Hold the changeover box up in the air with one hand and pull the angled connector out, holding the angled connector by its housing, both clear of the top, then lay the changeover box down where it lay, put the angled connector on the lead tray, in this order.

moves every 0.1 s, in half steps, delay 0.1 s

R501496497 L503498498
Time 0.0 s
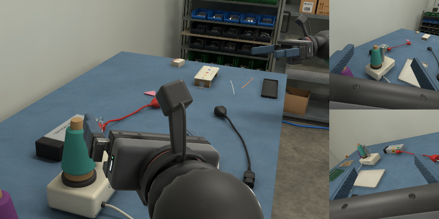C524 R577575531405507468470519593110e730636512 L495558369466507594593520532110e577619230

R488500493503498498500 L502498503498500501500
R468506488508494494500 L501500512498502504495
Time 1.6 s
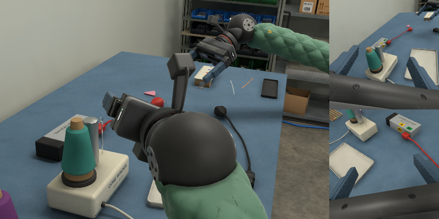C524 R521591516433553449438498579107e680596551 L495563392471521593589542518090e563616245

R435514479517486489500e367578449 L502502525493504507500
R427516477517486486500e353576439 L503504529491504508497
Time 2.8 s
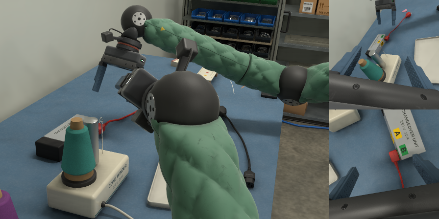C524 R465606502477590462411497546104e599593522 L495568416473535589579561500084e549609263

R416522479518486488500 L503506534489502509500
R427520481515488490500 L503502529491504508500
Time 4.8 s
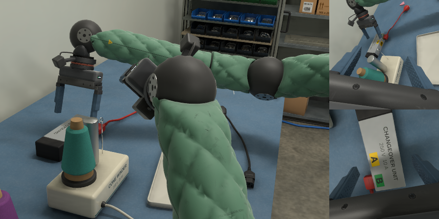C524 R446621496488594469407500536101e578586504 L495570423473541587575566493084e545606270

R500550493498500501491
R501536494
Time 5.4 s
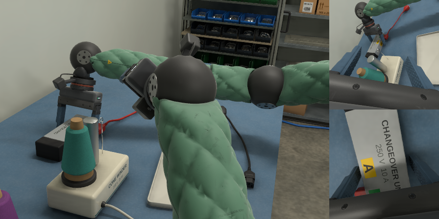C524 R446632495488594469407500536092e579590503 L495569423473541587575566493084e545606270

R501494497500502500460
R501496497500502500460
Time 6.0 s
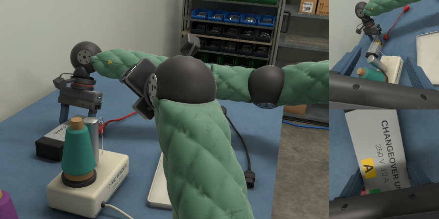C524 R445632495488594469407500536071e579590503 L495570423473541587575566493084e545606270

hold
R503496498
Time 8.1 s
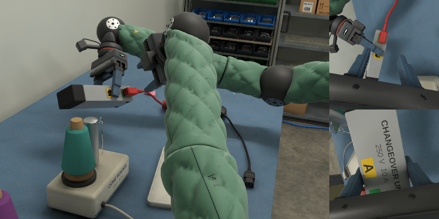C524 R469602493501564424435559548071e592593516 L493582483460567562530574440052e529576328

R511484495491504494500 L501500519494502506500
R505492497 L501498502
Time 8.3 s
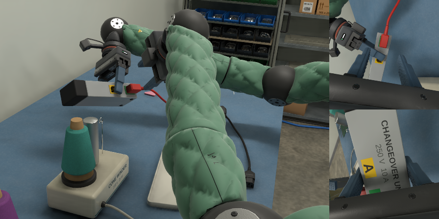C524 R470601493501561421438563547071e593593516 L493582487458568561527573437052e529575331

hold
hold
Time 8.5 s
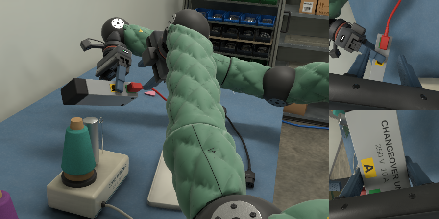C524 R471601493502560420439564547071e593593516 L493582487458568560527573437052e529574331

hold
hold
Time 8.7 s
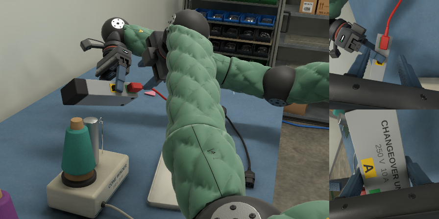C524 R471601493502560420439564547071e593593517 L493582487458568560527573437052e529574331

L503496498
R502492496 L502494496
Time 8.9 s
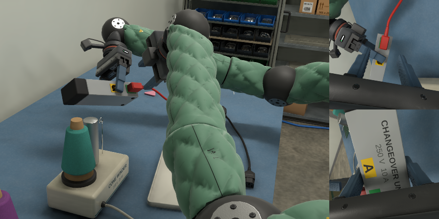C524 R471601493501560420439564547071e593593516 L493582487458568560527573437052e529574331

hold
hold
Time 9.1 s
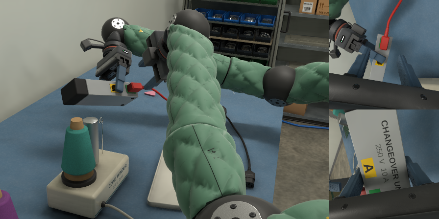C524 R471600493502560420439564547071e593593517 L493582487458568560527573437052e529574331

hold
L497508509502500499492
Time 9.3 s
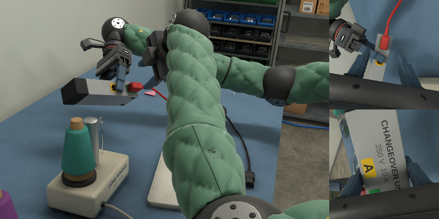C524 R471600493502560420439564547071e593593516 L493582487458568560527573437052e529574331

L491520518502500499483
L486530529
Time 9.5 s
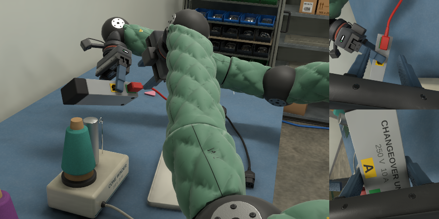C524 R471600493502560420439563547071e593593517 L492584488458568561527573437051e530575333

L482532531500498500492
L483532528
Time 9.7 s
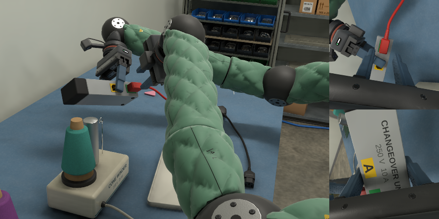C524 R471600493502560420439564547071e593593517 L490588492458568561528573437033e531576337

L486524522
R502494496 L488518515
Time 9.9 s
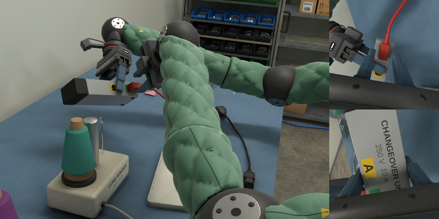C524 R471600493502560420439564547071e593593517 L488591495458568560528573437033e531577339

L492510510
L499504506
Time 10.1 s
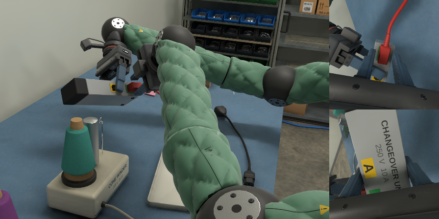C524 R471600493502560420439564547071e593593516 L487593497458568560528573438033e532578341

hold
hold
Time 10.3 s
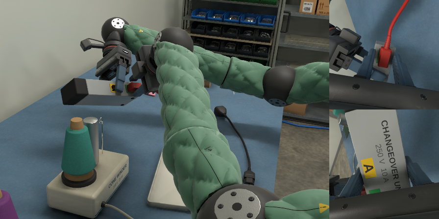C524 R471600493502560420439564547071e593593516 L486594498458568560528573438033e532578341

L502496496500500500467
hold
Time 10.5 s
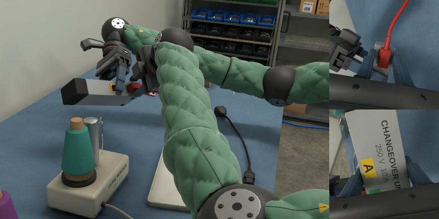C524 R471600493502560420439564547071e593593516 L486594498458568560528573438033e532578341

hold
hold
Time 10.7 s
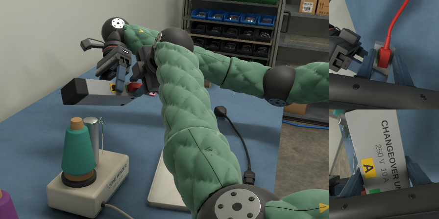C524 R471600493501560420439563547071e593593516 L486594498458568560528573438018e532578341

R502494499498500501500
hold
hold
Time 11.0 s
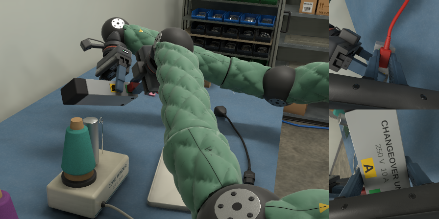C524 R471600493501560420439564547071e593593516 L486594498458568560528573437017e532578341

hold
R503494498 L506490494502502499500
L511486491501502497500
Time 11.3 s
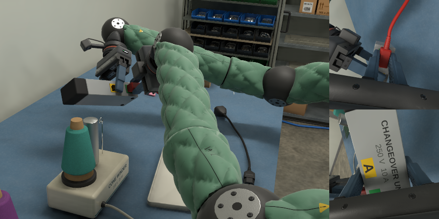C524 R471600493501560420439564547071e593593516 L486594497458568561528573437017e532578341

L512484489501502497500
L514482488501502497500
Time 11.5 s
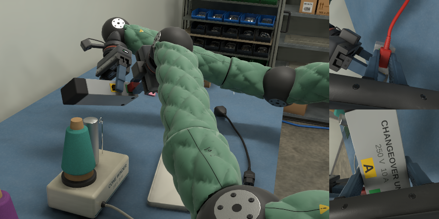C524 R471600492501560420440564547071e593594517 L487593497459568561528573437017e532578340

L515482490501502497500
R498498504501498504500 L515482490501502497500
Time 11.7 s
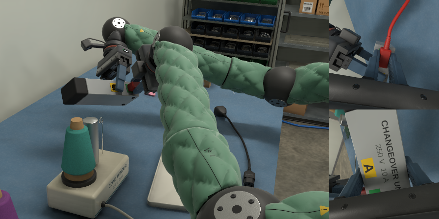C524 R471600492501560420440565547071e594594517 L487593496460568561528573437017e532578340

L515480490501504494500
L515480490501506494500
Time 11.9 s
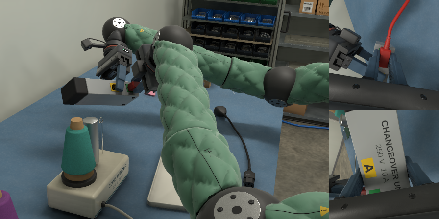C524 R471600492501560420440564548071e594594517 L487593496462569562528572437017e532578339

L517482489501506494500
R499500503 L515482490501506494500
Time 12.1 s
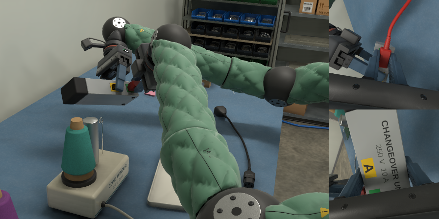C524 R471600493501560420439564547071e593593517 L488591495464569563528572437017e531577338

L509488492503506493500
L506492494504506495500
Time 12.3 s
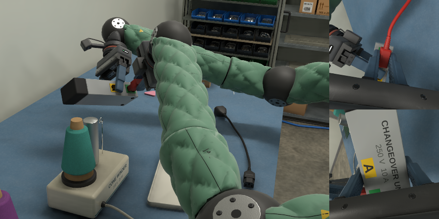C524 R470600493501560420439563547071e593593517 L489590495467569564529572437017e531577337

L507492493502504496500
L507490493501502497500
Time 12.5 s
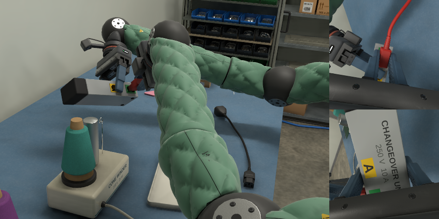C524 R470600493501560420439563547071e593593517 L490590494469569565529572437017e531578337

L507490496
hold
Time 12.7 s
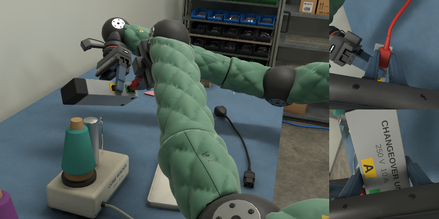C524 R471600493501560420439563547071e593593517 L490589494470570565529572437017e531578336

hold
hold
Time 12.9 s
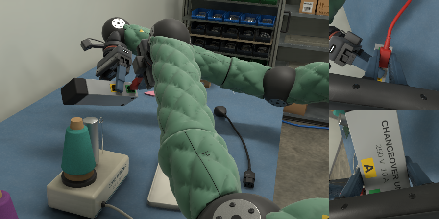C524 R471600493501560420439563547071e593593517 L490589494470570565529572437017e531577336

R498498497502498503500 L514492486499496498500
R492504498507494507500 L529490471499492498500e503514493
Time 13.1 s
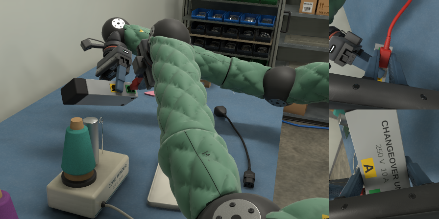C524 R470601493501561421438563547071e593593516 L491589493469570564530571437017e531577336

R484508498514492510500 L538496463499486496500
R479512497518490512500 L541508458498478494500
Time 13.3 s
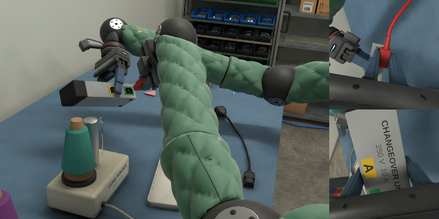C524 R468602493501565424434558548071e591591516 L495589489467571563534571438017e531579333

R473518499521488517500 L539516457497474495500
R468526502525484519500 L534524461497474495500
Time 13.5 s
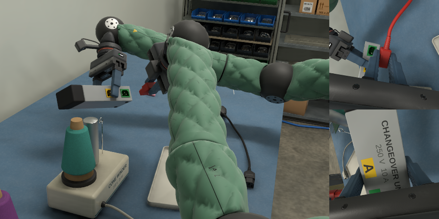C524 R465605493501571429429550549071e589589514 L499591485463572559541570441017e531581330

R466524503525484519500 L530528463497474495500
R464524500526484521500 L529530464497474495500
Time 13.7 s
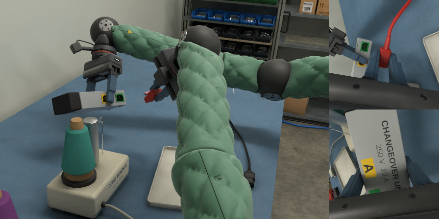C524 R461608494500577436423541549071e586587513 L502594481459573554548568445017e531584328

R464526500526484521500 L529530464497474495500
R464528500528484520500 L530530463497474495500
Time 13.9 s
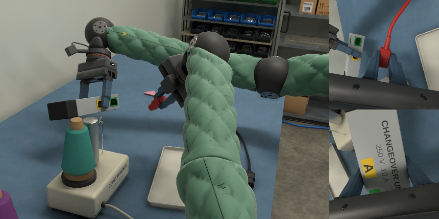C524 R457612494498583444417530547071e584585511 L505598477455575549555566449017e532586327

R464528500528484520500 L530530466497474495500
R464530500526484521500 L528530467497474495500
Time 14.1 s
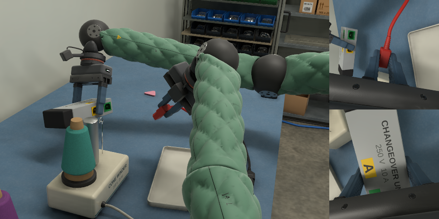C524 R453616494496588453413519545071e582583510 L508601473452576544561565454017e533589327

R467540501523484520500 L530532466496474493500
R469548501521486517500 L530532466496474493500e514534507
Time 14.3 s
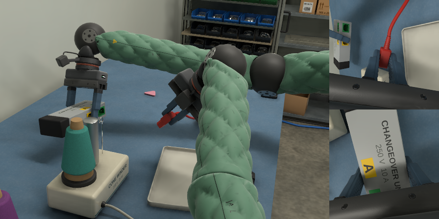C524 R449620495492592461409509540071e580583508 L511605470450578538566563459017e533591326

R478548500516492513500 L528528467497474495500e514534507
R489542498510496508500 L527526468497478495500
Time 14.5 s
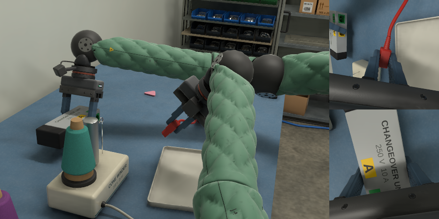C524 R446627495489594467407502537071e580584506 L513609466448579532571561465017e535595327

R498528497 L521520474498482497500e504508502
R501516497 L515514480499486498500e499496503
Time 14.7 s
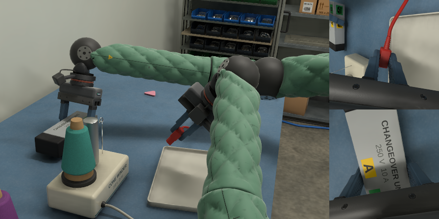C524 R445631495488594469407500537071e580585506 L515612463447580527575559470017e535596326

L509504489499492498500
hold
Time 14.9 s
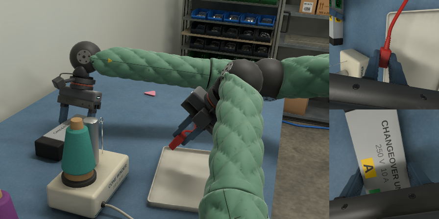C524 R445632495488594469407500537071e580585506 L516613462446581525576559472017e535595326

hold
hold
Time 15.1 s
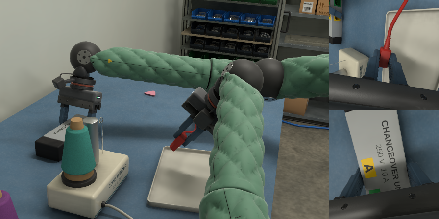C524 R445632495488594469407500537071e580585505 L516613462447581525576559472017e535595326

R502496496500500500523
hold
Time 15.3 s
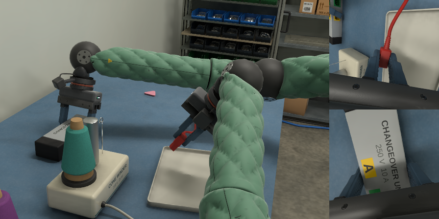C524 R445632495488594469407500537071e579585505 L516613462447581525576559472017e535595326

hold
hold
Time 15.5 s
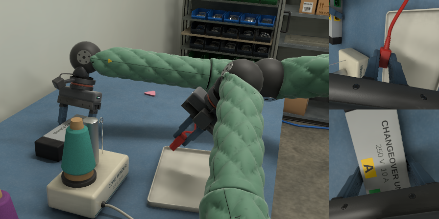C524 R445632495488594469407500537094e579585505 L516613462447581525576559472017e535595326

hold
hold
R503484498 L502502496
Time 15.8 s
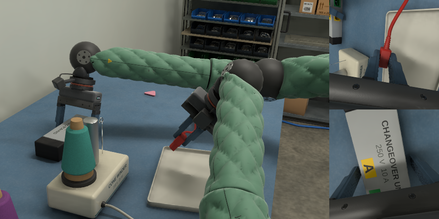C524 R445632495488594469407500537094e579585505 L516613462447581525576559472017e535595326

R503464498 L503510491
R506440501501500502505 L504522485
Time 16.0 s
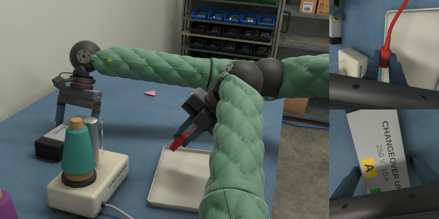C524 R445629495488594469407500537094e579584506 L516614462447581525576559472017e535596325

R509420503 L505532482
R521412513500500500504e492474503 L504536481
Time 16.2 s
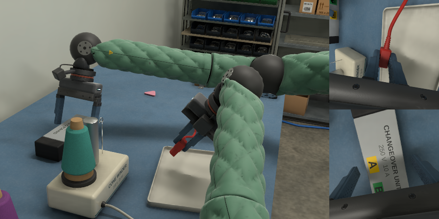C524 R446621496488594469407500537099e580582508 L517618460447581525576559472017e536598323

R535418527e504482514 L504534481
R548436535 L504526485
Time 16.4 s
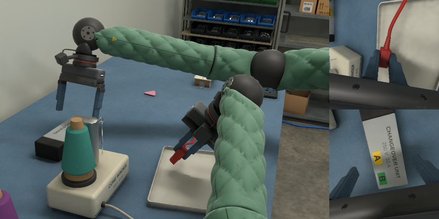C524 R449612498487594469407500537103e582580512 L517622458447581525576559472017e536600321

R553442544 L503520491
R549456537 L503512493
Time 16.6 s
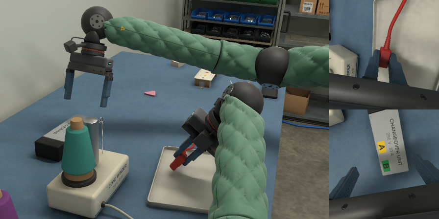C524 R455606503487594469407500537103e587579517 L517625457447581525576559472017e537601320

R538466528 L501510494
R524476515 L501506497
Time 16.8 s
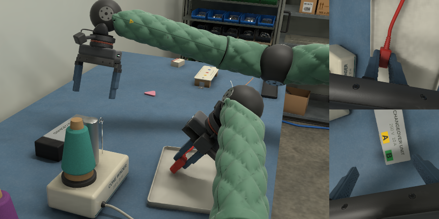C524 R459603506487594469407500537103e590579521 L517626457447581525576559472017e537602319

L501502497
R504494499
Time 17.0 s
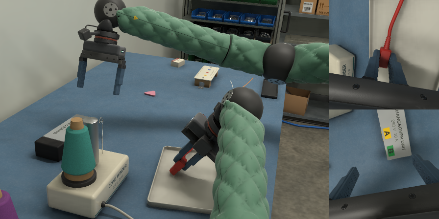C524 R460602507488594469407500537103e591578522 L517626457447581525576559472017e537602319

hold
hold
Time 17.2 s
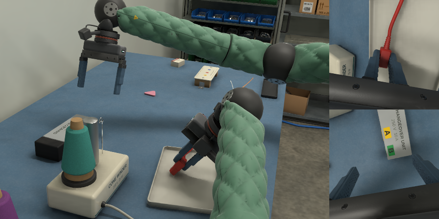C524 R460602507488594469407500537103e591578522 L517626457447581525576559472017e537602319

hold
L502498499500500500512
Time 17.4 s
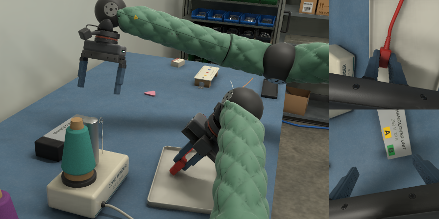C524 R460602508488594469407500537103e591578522 L517626457446581525576559472017e537602319

hold
hold
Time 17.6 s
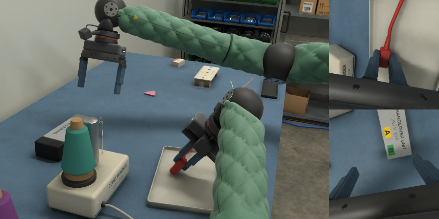C524 R460602507488594469407500537103e591578522 L517626457446581525576559472026e537602319

hold
R503496498 L503496498
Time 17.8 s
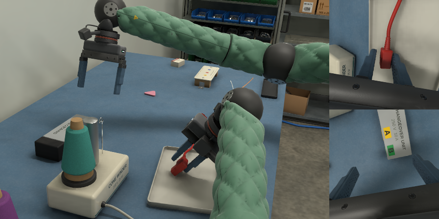C524 R460602507488594469407500537103e591578522 L517627457447581525576559472029e537602319

L511494498
L519492497
